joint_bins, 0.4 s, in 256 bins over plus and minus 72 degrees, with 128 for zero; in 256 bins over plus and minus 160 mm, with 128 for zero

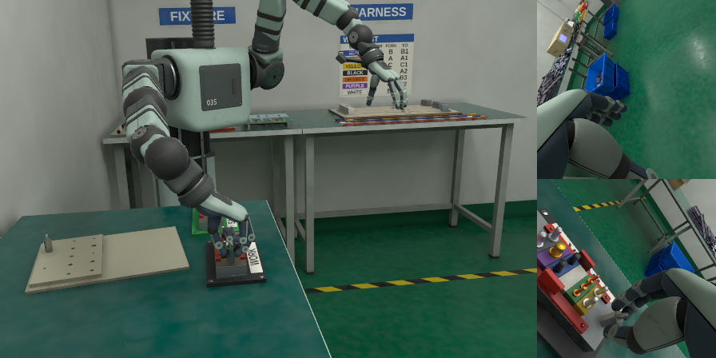R joints 87 30 34 15 -16 -72 -77, 642 -365 58, 0 0 -100, 49 87 0, 14, tips 12 26 105, 20 53 106, 6 53 105, -8 34 55. L joints 157 -15 -38 121 -40 -6 -5, 482 289 235, 0 0 -100, -100 0 0, 81, tips 13 10 103, 18 -89 104, 3 -89 105, -11 -90 102. Torso joints 687. Base. Camera 1299 -836 416, -73 63 -27, 66 75 -3

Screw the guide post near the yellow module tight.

130 129 127 132 131 130 126 0 129 129 128 128 125 127 128 122 128 128 128 128 128 128 128 128 128 128 128 255 128 128 128 128 128 128 128 128 128 128 128 128 128 128 128 128
